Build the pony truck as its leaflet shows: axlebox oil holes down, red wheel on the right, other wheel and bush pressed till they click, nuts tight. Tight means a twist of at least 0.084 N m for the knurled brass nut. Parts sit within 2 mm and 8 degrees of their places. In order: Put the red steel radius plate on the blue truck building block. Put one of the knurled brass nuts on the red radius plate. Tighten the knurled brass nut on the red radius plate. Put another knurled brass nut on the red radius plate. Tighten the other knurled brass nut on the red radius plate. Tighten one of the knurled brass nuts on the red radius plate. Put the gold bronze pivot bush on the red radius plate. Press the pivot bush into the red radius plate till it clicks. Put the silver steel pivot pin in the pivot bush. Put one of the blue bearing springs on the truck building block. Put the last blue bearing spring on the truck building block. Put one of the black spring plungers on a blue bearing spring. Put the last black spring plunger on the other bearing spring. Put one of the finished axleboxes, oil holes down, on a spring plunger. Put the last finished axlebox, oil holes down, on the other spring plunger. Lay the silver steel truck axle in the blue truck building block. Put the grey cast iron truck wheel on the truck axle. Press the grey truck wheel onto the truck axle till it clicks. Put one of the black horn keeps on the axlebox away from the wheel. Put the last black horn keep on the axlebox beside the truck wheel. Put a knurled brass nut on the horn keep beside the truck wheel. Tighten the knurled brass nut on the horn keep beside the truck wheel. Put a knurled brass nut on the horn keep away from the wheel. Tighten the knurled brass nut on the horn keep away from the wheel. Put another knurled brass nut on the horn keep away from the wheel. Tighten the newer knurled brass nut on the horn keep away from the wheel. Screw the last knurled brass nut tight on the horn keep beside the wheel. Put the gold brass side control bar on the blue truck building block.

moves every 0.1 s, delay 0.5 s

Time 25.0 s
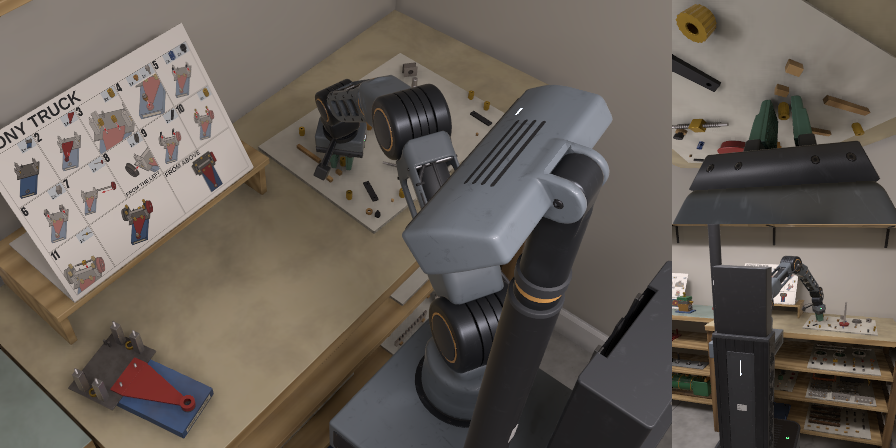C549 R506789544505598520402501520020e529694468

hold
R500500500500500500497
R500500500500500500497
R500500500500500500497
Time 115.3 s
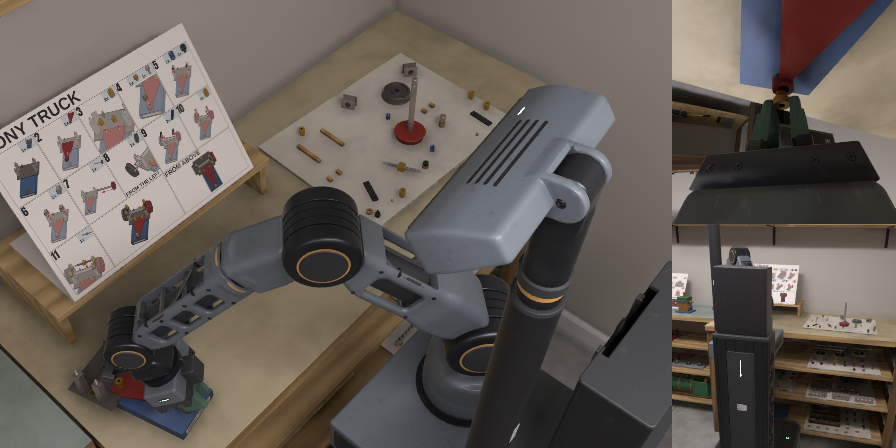C549 R446782402534594502494500600017e496684404

R500503500
R501503500
hold
R500503501
R500504501
R500506500
R500507500
R501508500
hold
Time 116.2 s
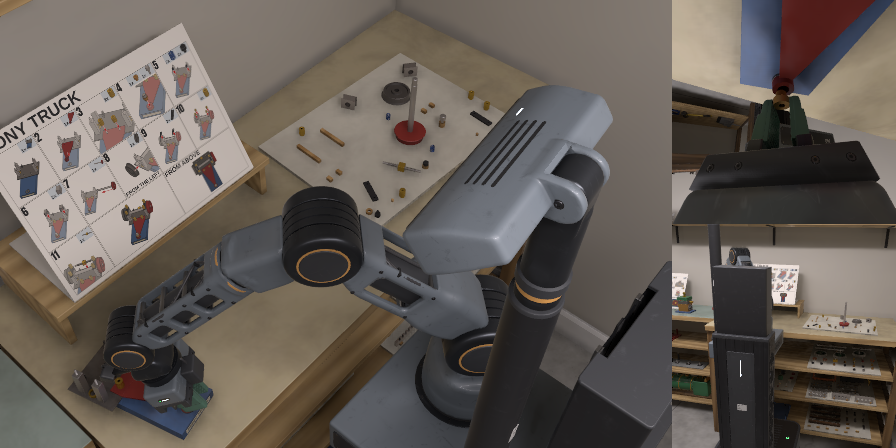C549 R445782402534594502494500600017e496684404

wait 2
R501506500
R501504500
R501501500
R501498500
R501496500
R500495500
R500496501
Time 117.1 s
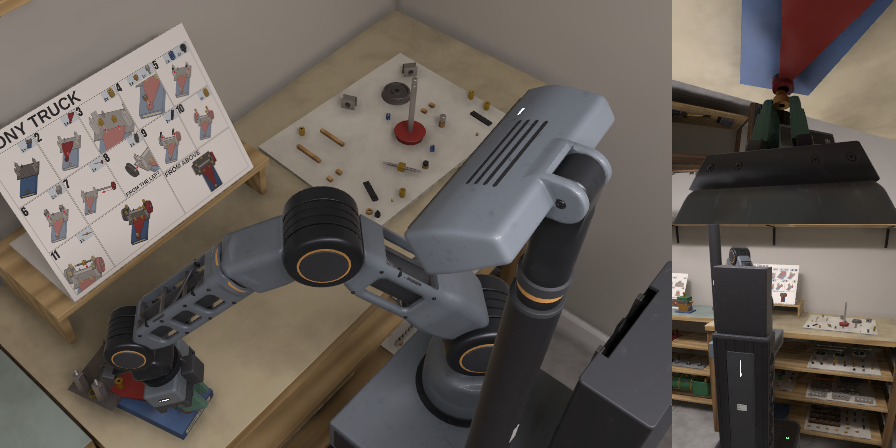C549 R445782402534594502494500600017e496684404

hold
R500500500
hold
hold
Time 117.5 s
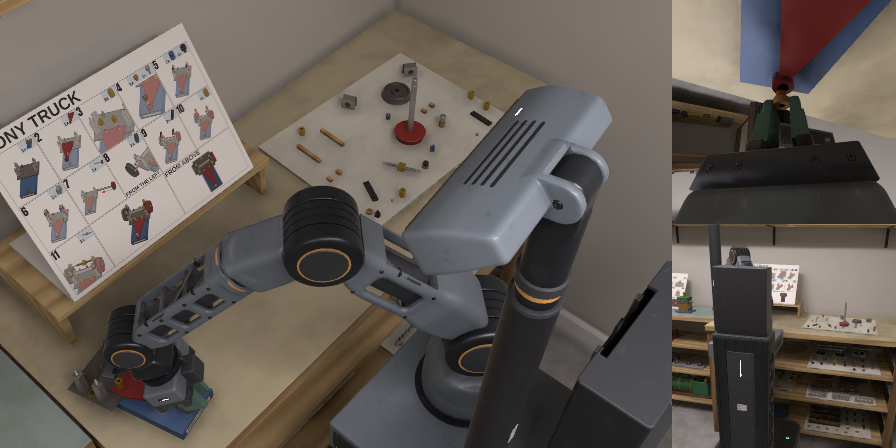C549 R446781402534594502494500600017e497684404

hold
R500501500
R499503500
R499504499
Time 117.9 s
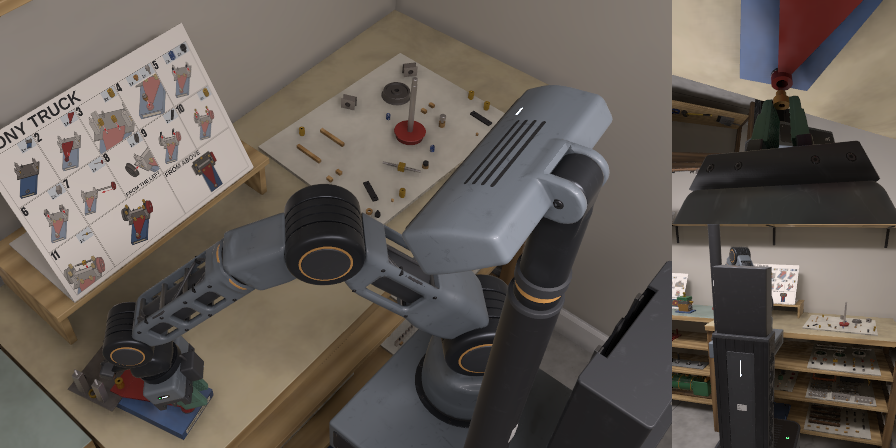C549 R446780402534594502494500600017e497683405

R499505499
R500505500
R500504500
R500506500
R500507500
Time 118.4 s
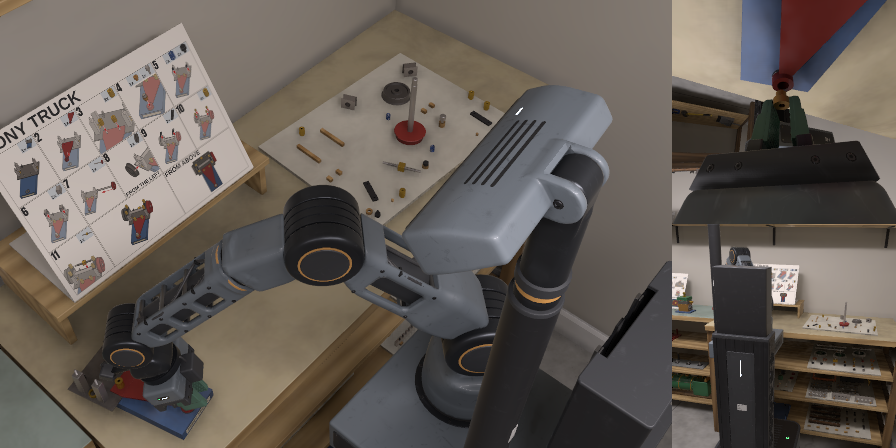C549 R445781402534594502494500600017e497684404

R500508500
R500509500
hold
hold
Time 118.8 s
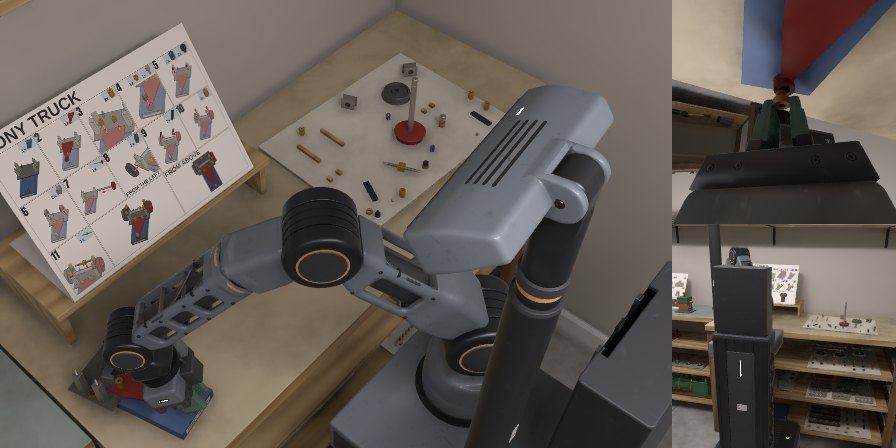C549 R445782402534594502494500600017e496684404

R499507500
R499506500
R499504500
R499503500
R500503500
R501503500
hold
R500503501
R500504501
R500506500
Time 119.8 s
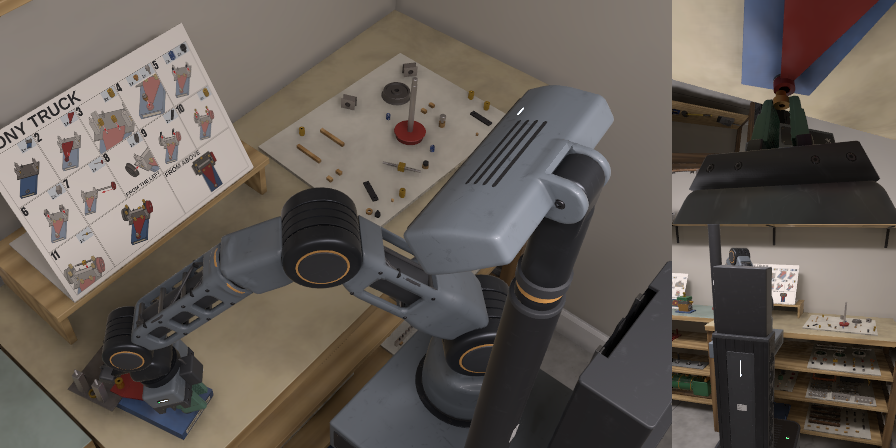C549 R445782402534594502494500600017e496684404

R500507500
R500509500
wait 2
R500508500
R500506500
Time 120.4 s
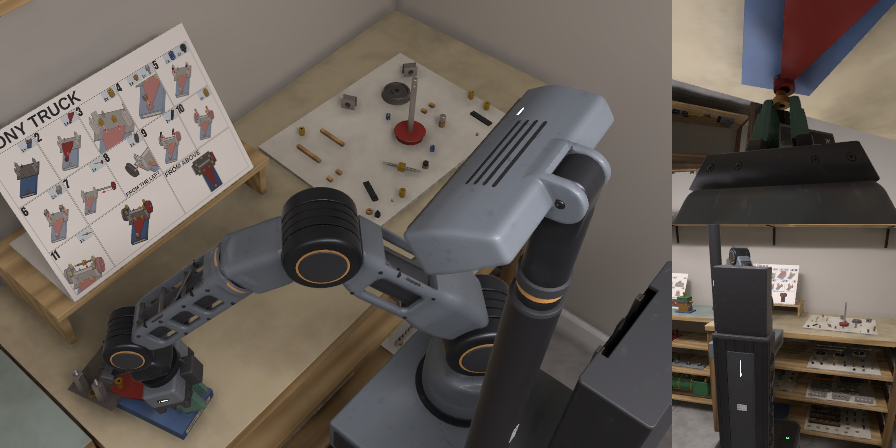C549 R445782402534594502494500600017e496684404

R500504500
R500501500
R500499500
R500496500
R500495501
R500496501
R500498500
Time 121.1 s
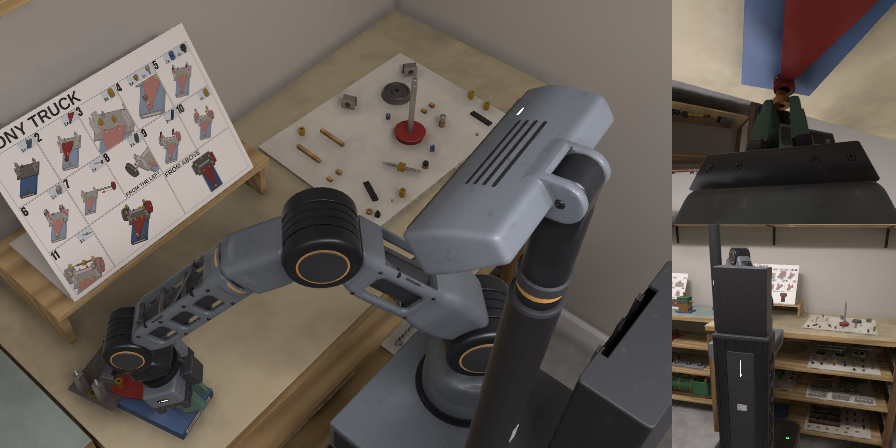C549 R445782402534594502494500600017e496684404

hold
hold
hold
hold
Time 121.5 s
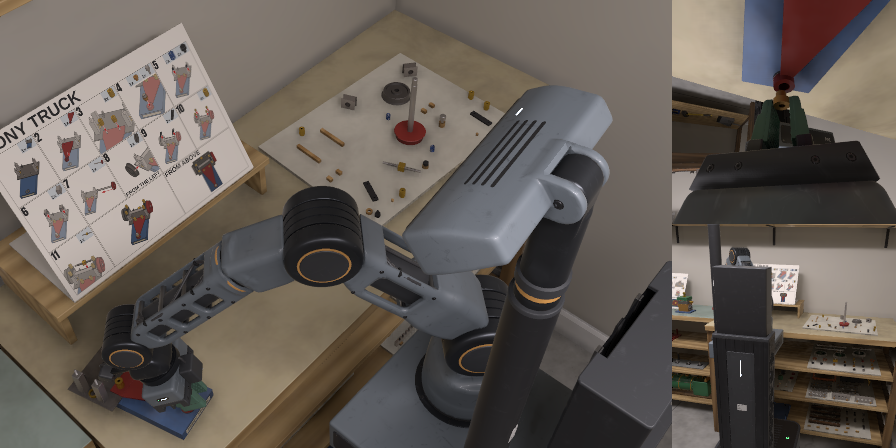C549 R445780402534594502494500600017e497684404

R501501501
R501503501
R501504501
R501505501
R500504500500500501500
R500504500
R500505500
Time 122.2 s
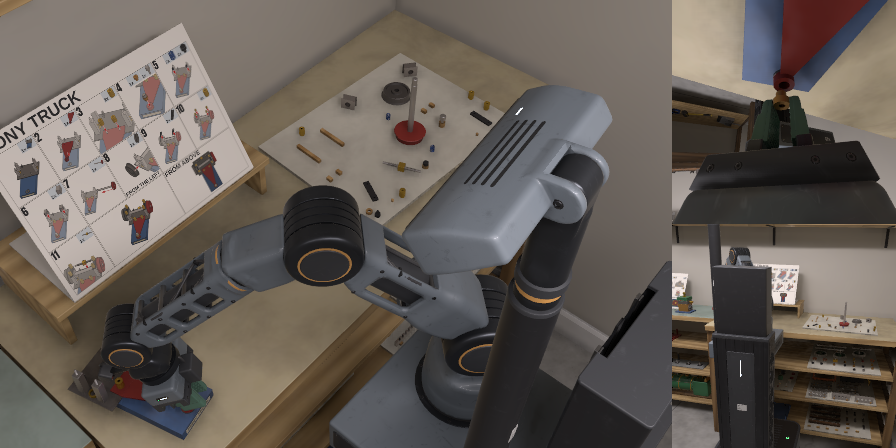C549 R445780402534594502494500600017e497684404

R500506500
R500507500
R500508500
hold
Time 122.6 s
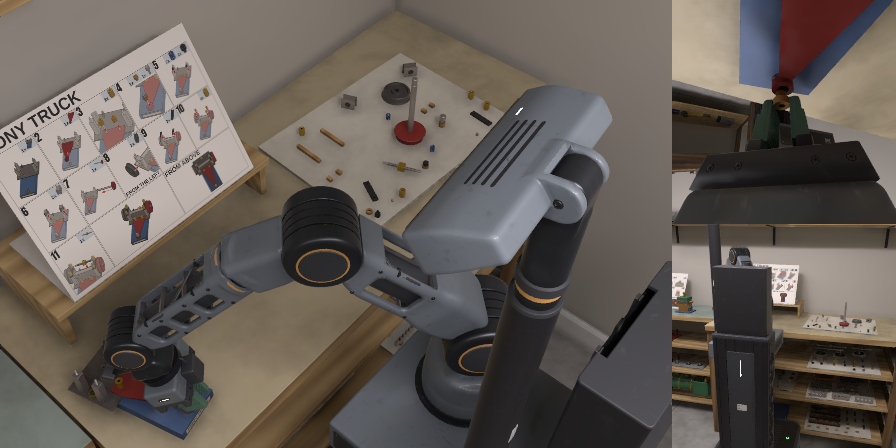C549 R446782402534594502494500600017e496684404

hold
R500507500
R499505500
R499504500
R499503500
R500503500
R501503500
hold
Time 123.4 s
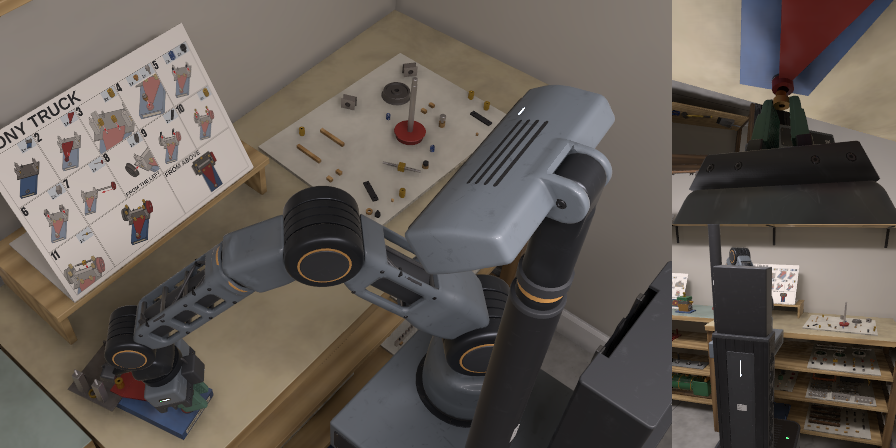C549 R446782402533594502494500600017e496684404

R500503501
R500504500
R500505500
R500507500
R500508500
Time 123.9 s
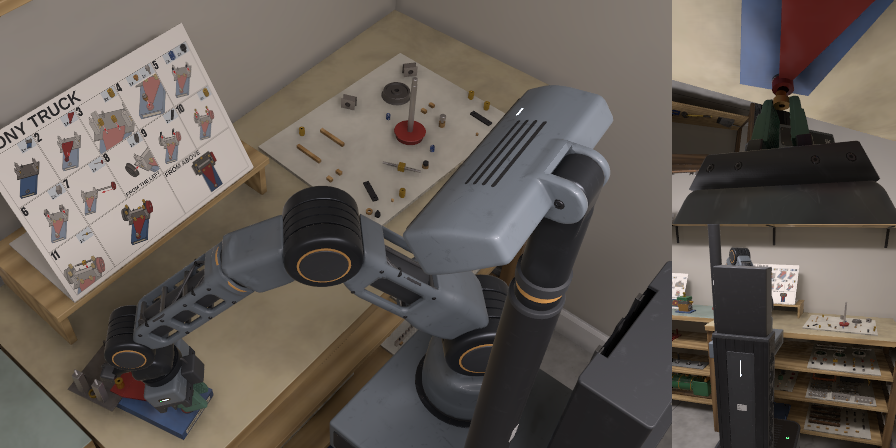C549 R445782402533594502494500600017e497684404

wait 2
R500507500
R500505500
R500503500
R500500500
R500498500
R501495500
R501495500
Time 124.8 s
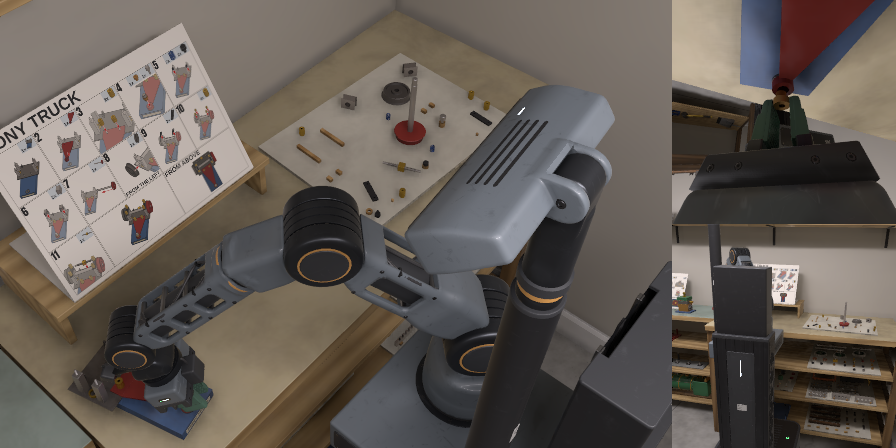C549 R445782402533594502494500600017e496684404

R500496500
hold
hold
hold
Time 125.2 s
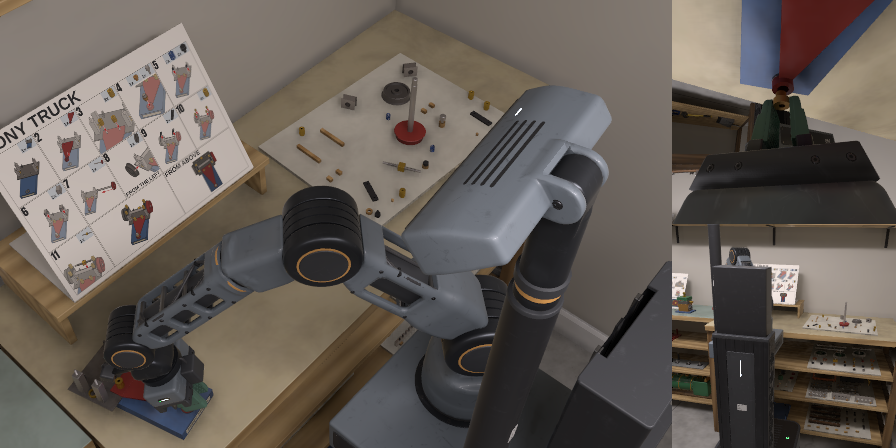C549 R445781402533594502494500600017e497684404

hold
hold
R500498500
R499495501500500499500
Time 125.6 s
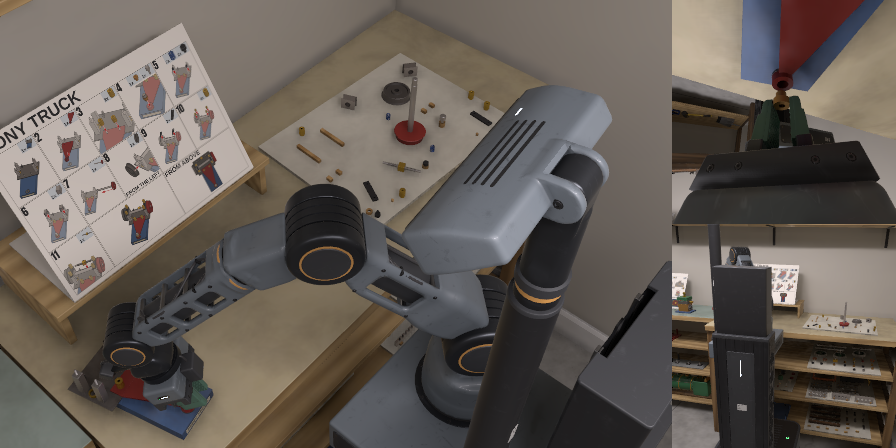C549 R446780402533594502494500600017e497683405

R498495501501500497500
R497497501501500496500
R497501501500500497500
R498503501500500498500
hold
R499501500
hold
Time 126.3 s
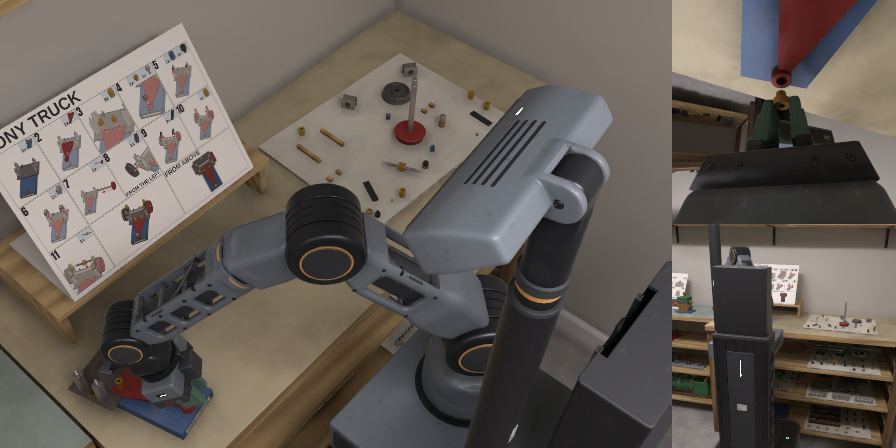C549 R445779402534594502494500600017e497683405

hold
hold
R501502500500500501500
R501504500500500503500
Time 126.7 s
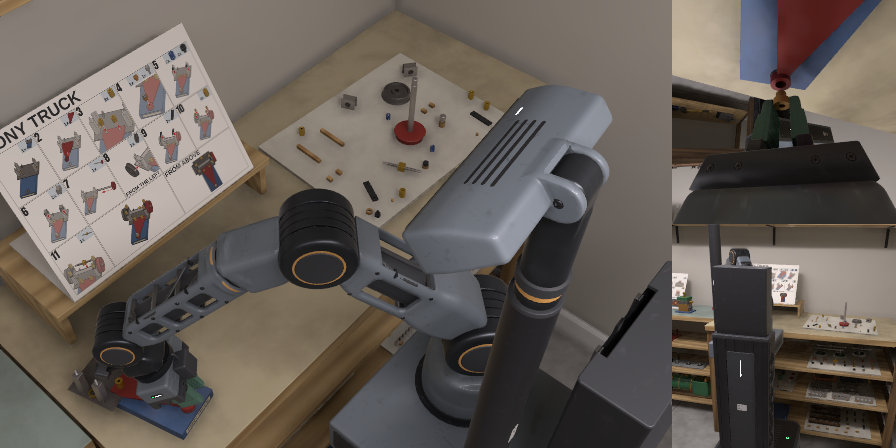C549 R444779403538592503494499600017e495685405

R501505500499500504500
R500506500499500504500
R500506500500500503500
R500505500
R500504500
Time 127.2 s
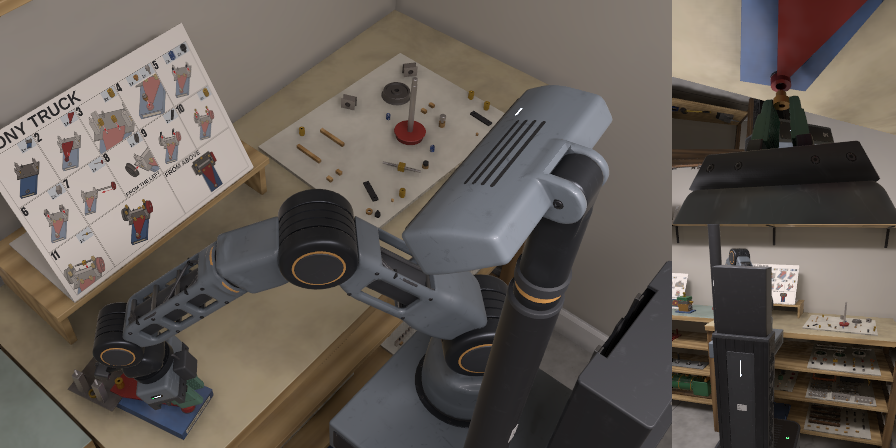C549 R444780403537593503494499600017e495685405

R500505500
R500505500
R500503500
hold
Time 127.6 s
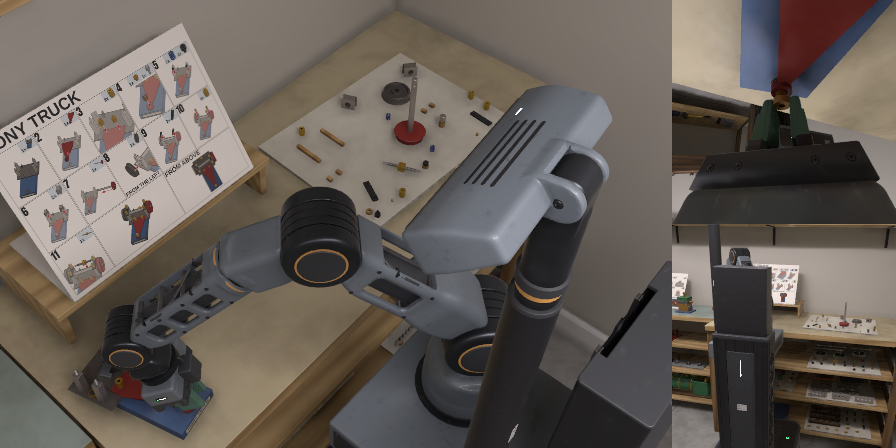C549 R444782403533594503494499600017e496684405

hold
R500501500500500500510
hold
hold
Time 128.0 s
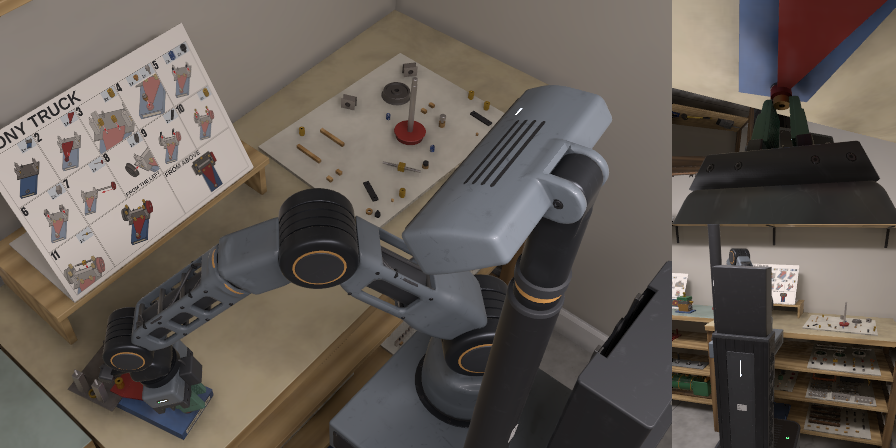C549 R444784403533594503494499600017e495685405

hold
hold
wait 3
R499499500500500503500
R498499500499500506500
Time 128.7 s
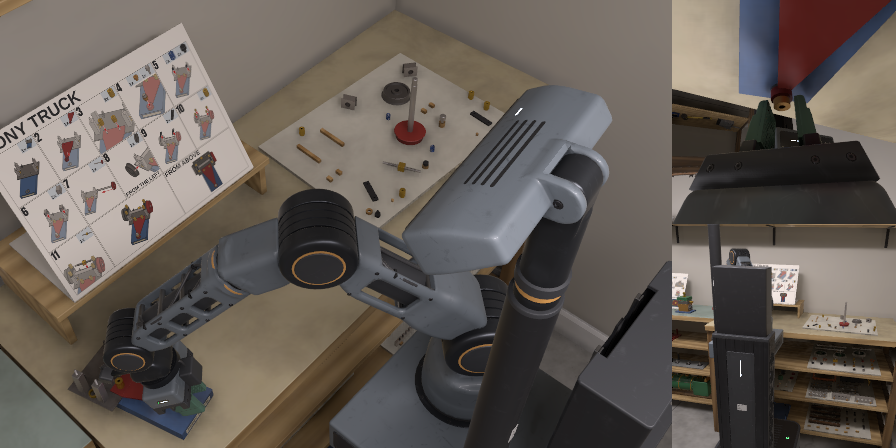C549 R444784403533594503494499600027e495685405

R497498499499500511500
R495498500499500514500
R495498500499500516500
R494498500499500516500
R495497500499500512500
R497498500499500508500
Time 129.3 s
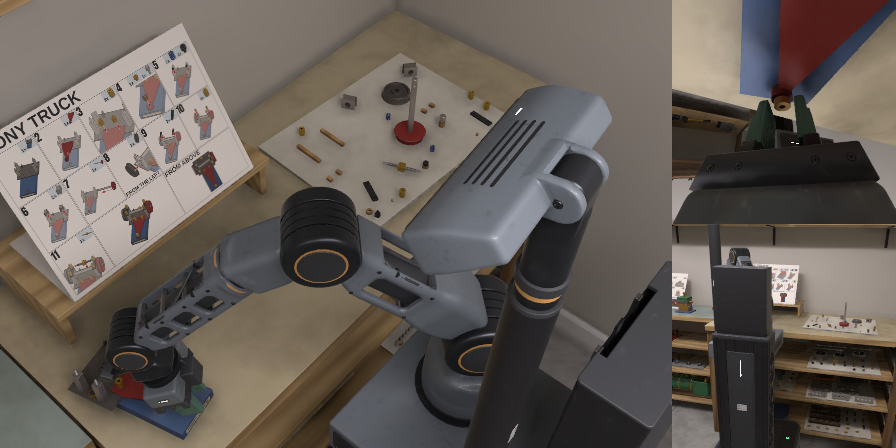C549 R444784403529596502494499600027e496684405

R499499500500500505500
R500500500
R500500500500500500500
R500500500500500499474
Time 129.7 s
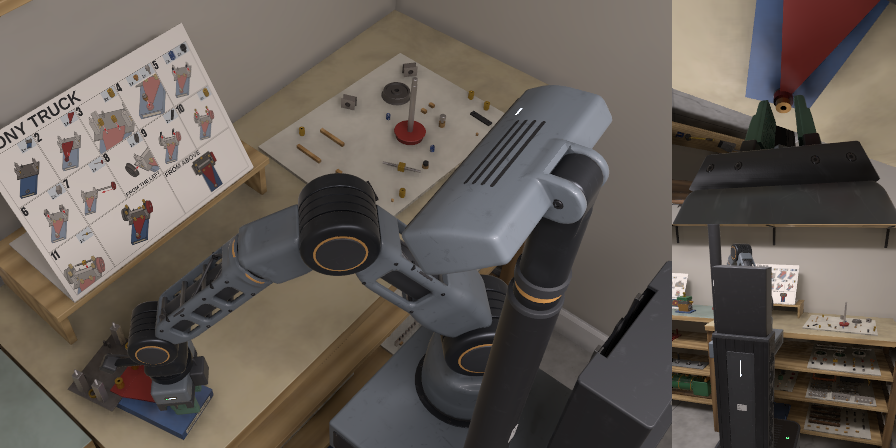C549 R442783403507600501494499600027e503678405

R500500500
R500500500500500500500
hold
hold
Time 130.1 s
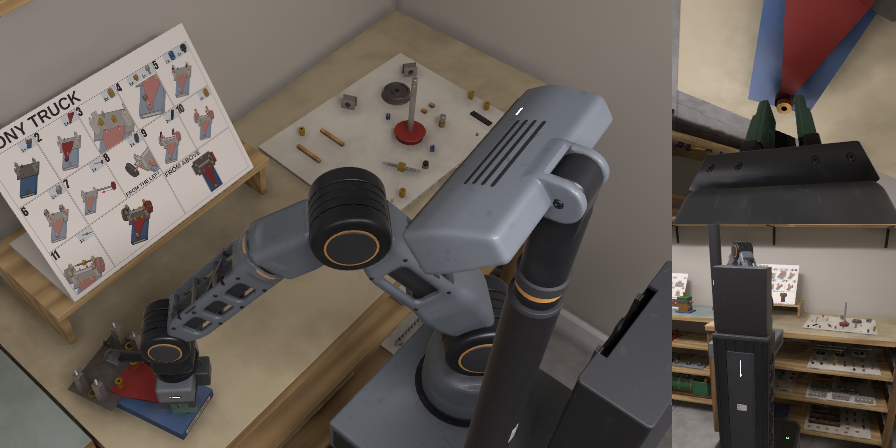C549 R441783403499600501494499600027e505676405

hold
hold
R500502500
R500504500
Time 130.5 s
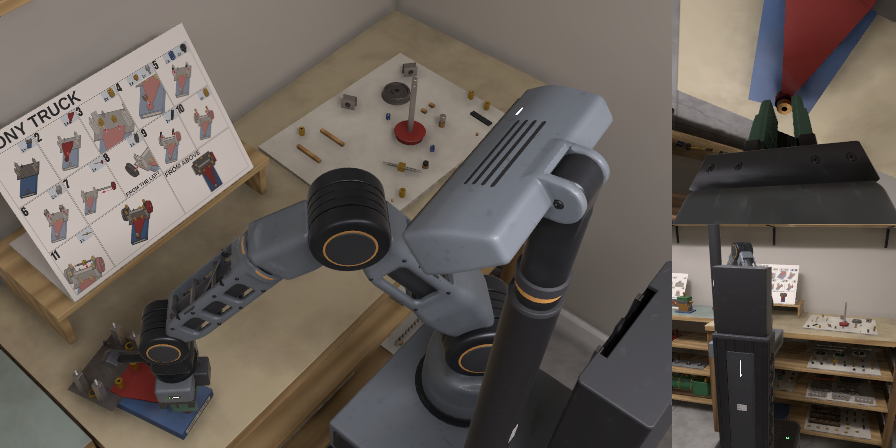C549 R441783403500600501494499600017e505677405

R500506500
R500508500
R500511500
R500514500
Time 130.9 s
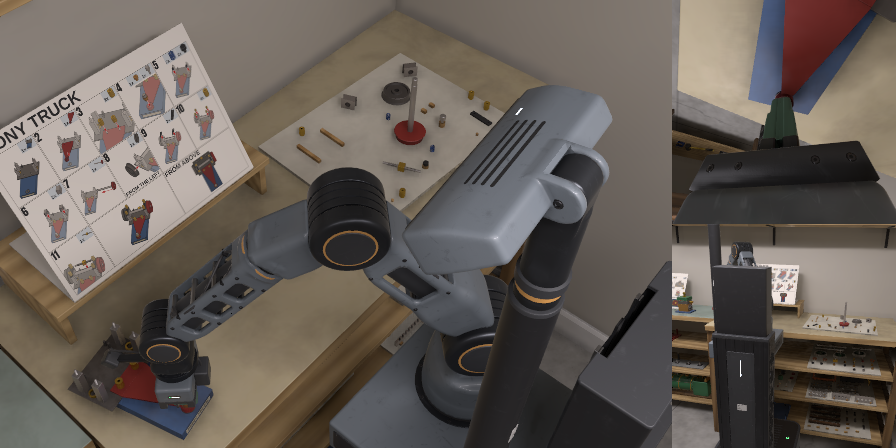C549 R441783403500600501494499600000e505677405

R500515500
R500516500
R500517500
hold
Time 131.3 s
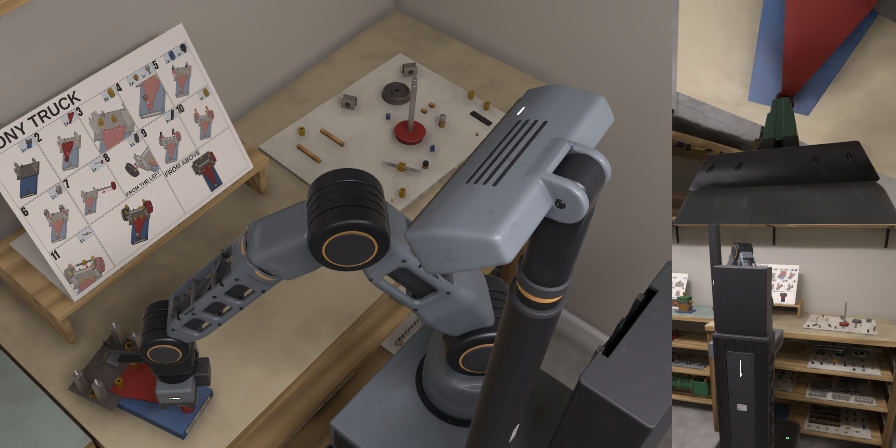C549 R441783403499600501494499600000e504677405

hold
R500515500
R500512500
R500507500
R500503500
R500500500
R500498500500500500526
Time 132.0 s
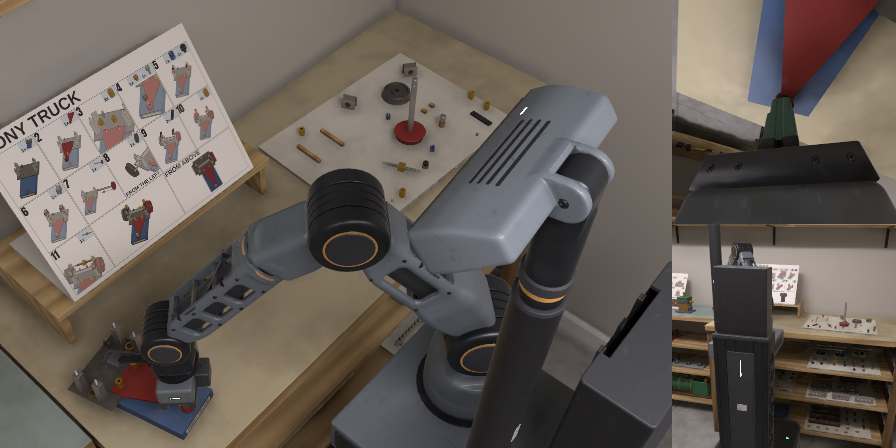C549 R441783403499600500494499600000e504677405

hold
hold
hold
hold
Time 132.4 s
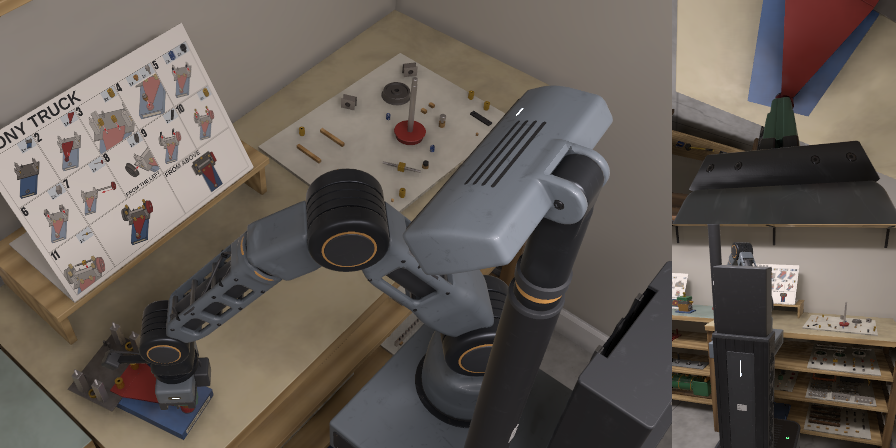C549 R441783403500600501494499600000e504677405

hold
hold
hold
hold
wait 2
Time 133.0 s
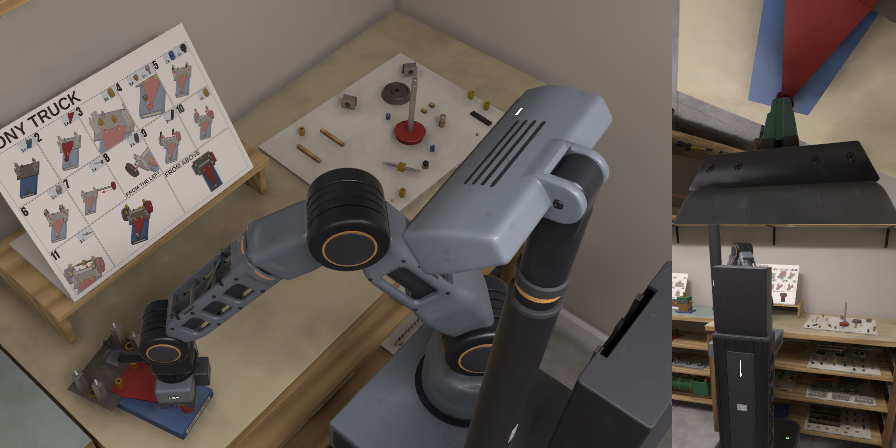C549 R441783403500600501494499600000e504677405

R500502500
R500504500
R500506500
R500506500
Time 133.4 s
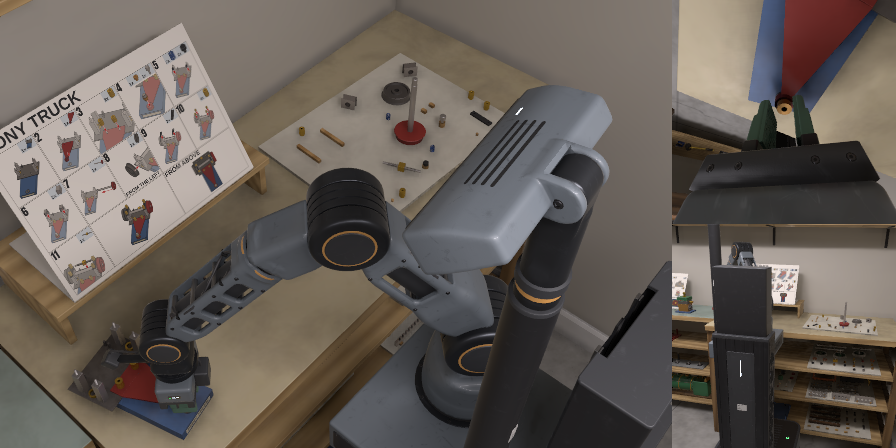C549 R441783403500600501494499600026e504677405

hold
hold
R501500500500500500496
hold
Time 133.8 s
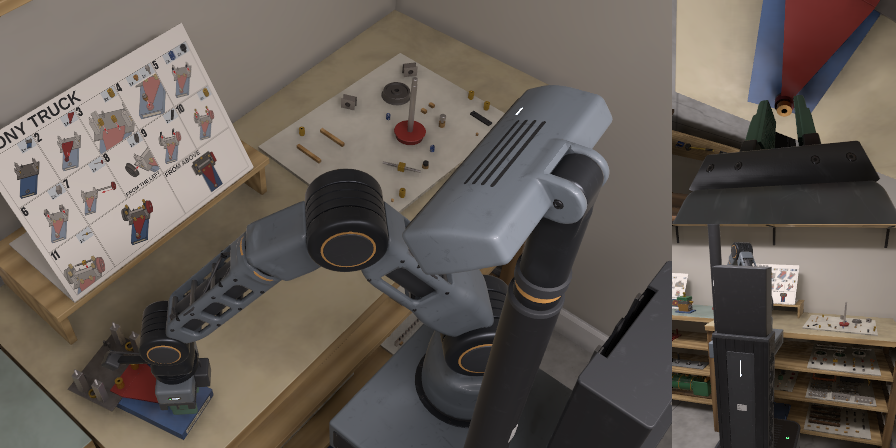C549 R441784403500600501494499600026e504677405

R500500500
hold
R500500500500500500496
hold
R500500500500500500496
hold
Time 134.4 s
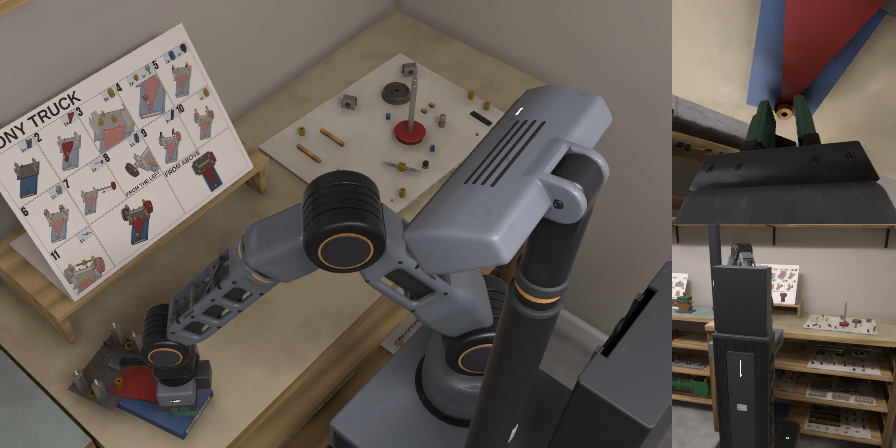C549 R441785403500600501494499600026e503678405

R500500500500500500496
R500499500
hold
R500498500500500500505
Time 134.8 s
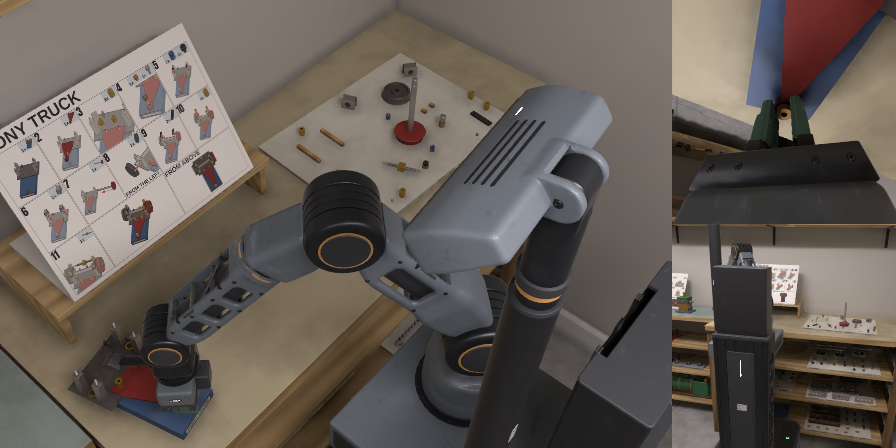C549 R441785403500600501494499600018e503678405

R500497500
hold
hold
R500498500
hold
R500499500
R500499500500500500510
R500499500500500500509
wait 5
